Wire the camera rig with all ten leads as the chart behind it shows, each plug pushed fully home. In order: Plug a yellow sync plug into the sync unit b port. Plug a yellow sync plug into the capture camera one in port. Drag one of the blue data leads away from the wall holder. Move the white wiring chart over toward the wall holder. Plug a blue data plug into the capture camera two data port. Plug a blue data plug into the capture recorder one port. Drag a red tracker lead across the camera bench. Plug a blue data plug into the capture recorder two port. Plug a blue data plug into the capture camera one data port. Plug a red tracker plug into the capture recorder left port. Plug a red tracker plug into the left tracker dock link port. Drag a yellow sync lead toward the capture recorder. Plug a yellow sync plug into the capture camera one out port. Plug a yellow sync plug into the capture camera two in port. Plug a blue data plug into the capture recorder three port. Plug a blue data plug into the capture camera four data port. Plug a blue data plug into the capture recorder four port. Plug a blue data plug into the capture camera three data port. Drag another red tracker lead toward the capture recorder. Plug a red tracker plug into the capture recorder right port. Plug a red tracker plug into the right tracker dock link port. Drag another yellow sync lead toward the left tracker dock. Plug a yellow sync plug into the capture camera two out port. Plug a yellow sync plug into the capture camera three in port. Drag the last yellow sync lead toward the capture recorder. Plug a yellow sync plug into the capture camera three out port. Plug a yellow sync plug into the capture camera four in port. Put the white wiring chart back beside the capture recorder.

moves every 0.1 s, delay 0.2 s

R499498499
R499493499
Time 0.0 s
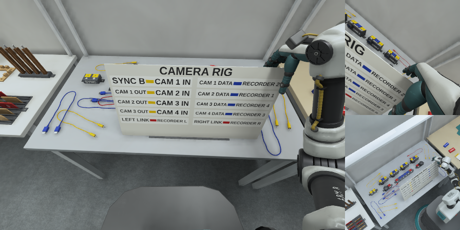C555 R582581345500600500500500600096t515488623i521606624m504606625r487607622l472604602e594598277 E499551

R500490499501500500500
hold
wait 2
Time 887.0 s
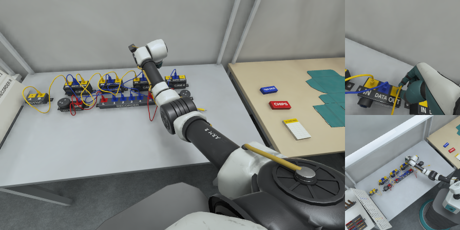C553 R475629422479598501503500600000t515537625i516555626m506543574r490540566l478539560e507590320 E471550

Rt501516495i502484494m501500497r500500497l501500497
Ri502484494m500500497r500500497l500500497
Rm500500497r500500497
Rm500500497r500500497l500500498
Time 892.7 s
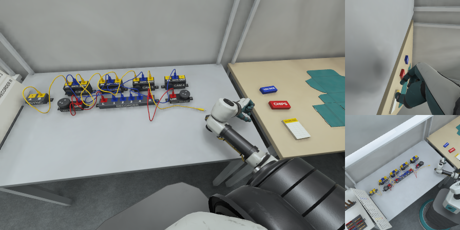C553 R594640356578559479526500597012t515528624i515565626m507544574r490540566l478539559e588613272 E471550

hold
hold
R498499500
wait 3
B501501501
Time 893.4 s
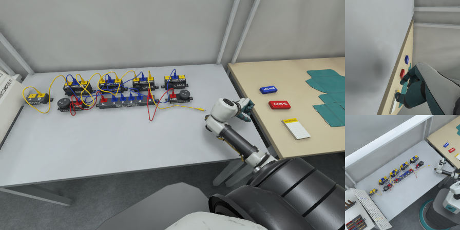C553 R593640356578559479526500597012t515528624i515565626m507544574r490540566l478539559e587614272 E471550

B507506508
R499498500 B517517520
B527529533
B534537542
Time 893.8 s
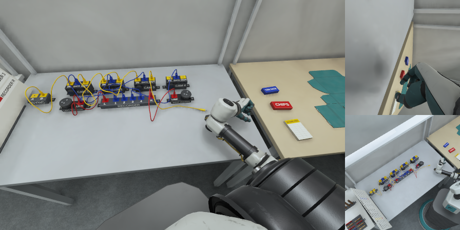C553 R592640356578560480526500597012t515528624i515565626m507544574r490540566l478539559e584614273 E471550

B537539545
B534535540
B525526530
B513514517
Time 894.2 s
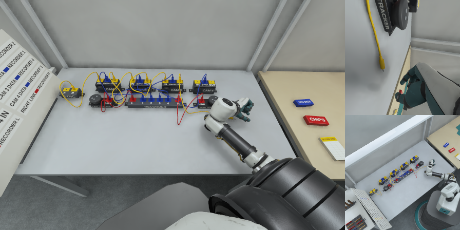C553 R594639356578559479526500597012t515528624i515565626m507544574r490540566l478539559e588614271 E471550

hold
hold
hold
hold
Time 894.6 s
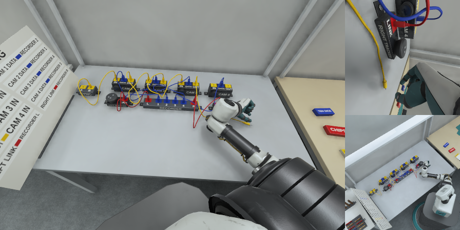C553 R594640356578559479526500597012t515528624i515565626m507544574r490540566l478539559e588613272 E471550

hold
hold
hold
hold
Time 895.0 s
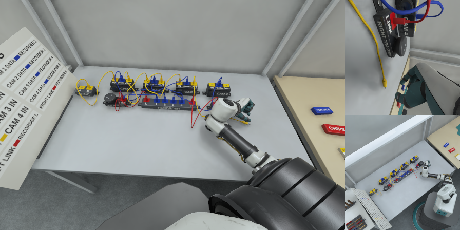C553 R593640356578559479526500597012t515528624i515565626m507544574r490540566l478539559e587614272 E471550

hold
hold
R499511502500508500500
R499524504500514499500
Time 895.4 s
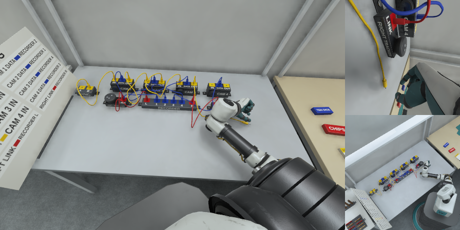C553 R593640356578559479526500597012t515528624i515565626m507544574r490540566l478539559e587614272 E471550

R498528504500512499500
R498521501500505499500
R499515499
R500511499
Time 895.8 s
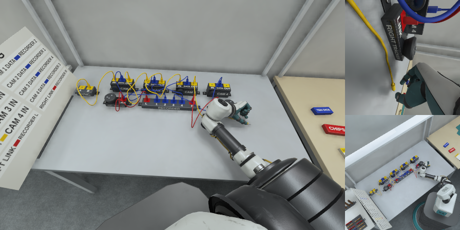C553 R593649357575558469538500592012t515528624i515565626m507544574r490540566l478539559e576620275 E471550

R500505499
hold
hold
R499499499
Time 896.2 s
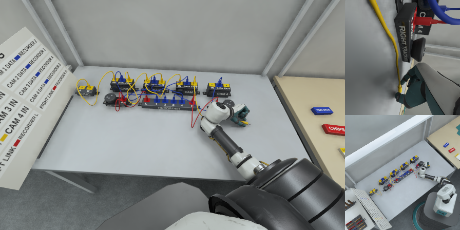C553 R593652357575559469538500592012t514528624i515565626m507544574r490540566l478539559e575621274 E471550

R500500500
Rt501500500
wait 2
Rt501505500i501495500
hold
Rt501505500i501494500
Rt501505500i501493500
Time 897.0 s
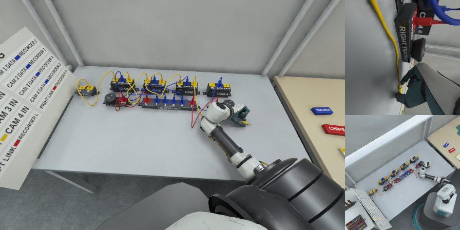C553 R593652357575559469538499592008t514531624i515563626m507544574r490540566l478539559e575621275 E471550

R499500498t500505500i501492500
Rt500505500i501491499
Ri501491499
Rt501506498i502488496m500500499r500500499
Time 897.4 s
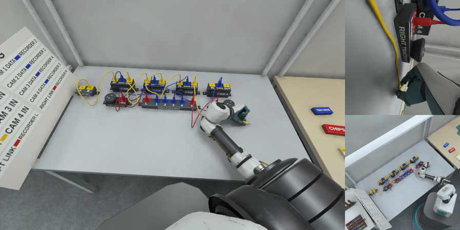C553 R593652357575559469538499592002t515535625i515559627m507544574r490540566l478539559e575621275 E471550

Rt502513495i503483493m500500497r500500497l501500498
Rt502518493i504479491
Rm500500497r500500497l501500497
Rm500500497r500500497
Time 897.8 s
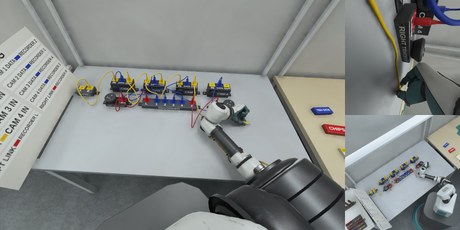C553 R593652357575558469538499592000t515536624i516557626m507544572r490540564l479540558e575621275 E471550

Rm500500497r500500497l501500498
Rt502517494m500500497r500500497l500500498
hold
Rm500500497r500501497l500500498
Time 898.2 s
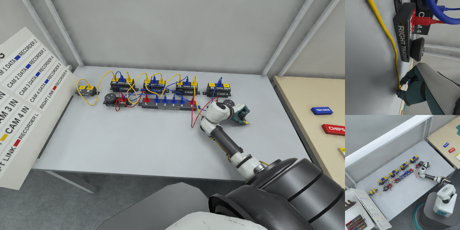C553 R593652357575558470538499592000t515536624i517557626m507544567r490540560l479540555e575621275 E471550

R499501499
R499498499t503517493i502480492m500500497l500501498
R499495499
R499492499t503517494m500501498r499501499
R499487499t502512496i501485495l500501499
